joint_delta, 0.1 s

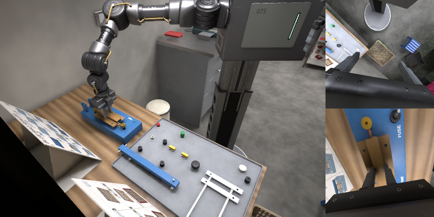R joints 71 97 -109 86 -52 5 23, 223 -721 97, 0 0 -100, -84 54 0, 25. L joints 136 20 -87 140 -64 41 -140, 296 112 466, 0 0 -100, 0 100 0, 110. Torso joints 890. Camera 922 -393 714, -77 -5 -64, -5 100 -2

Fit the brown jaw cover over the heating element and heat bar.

R496497493500513500504475 L500500500500500500501500
